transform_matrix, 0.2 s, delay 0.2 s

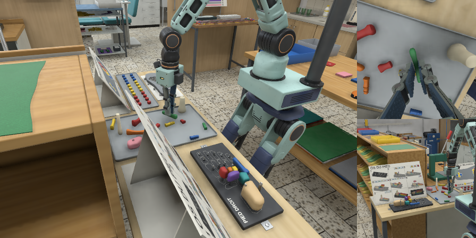R 476 -33 916, 0 0 -100, -85 -53 0, 11. Base. Camera 764 697 1389, -34 -76 -55, -92 39 3
matrix: 0.528 -0.849 0.003 0.476 -0.849 -0.528 0.000 -0.033 0.002 -0.003 -1.000 0.916; gripper: 0.011
base: 0.000 0.000 0.000

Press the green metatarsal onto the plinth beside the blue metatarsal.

matrix: 0.382 -0.924 -0.004 0.453 -0.924 -0.382 0.000 0.072 -0.001 0.004 -1.000 0.940; gripper: 0.008
